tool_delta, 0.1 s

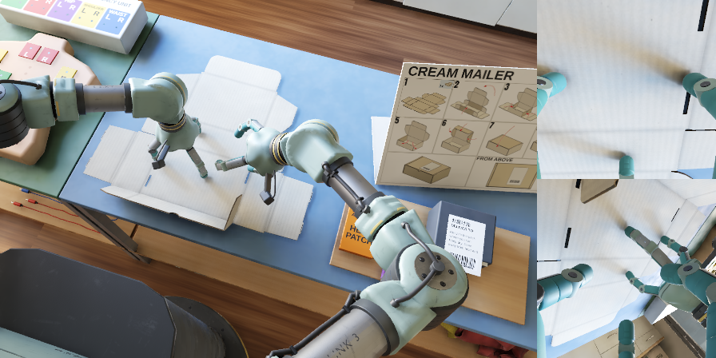R -59 796 405, -59 75 31, -67 -66 34, 74, tips 0 -44 146, 39 22 146, -39 23 146. L -195 905 463, 0 100 0, -98 0 -18, 123, tips 0 67 147, 60 -36 147, -61 -35 147. Base. Camera 921, 1 92 40, 100 -1 0

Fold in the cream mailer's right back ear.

R445452501505495505501t500500500i500500500m500500500 L505506518500501500504t500507499i501501500m501500500 B500500500
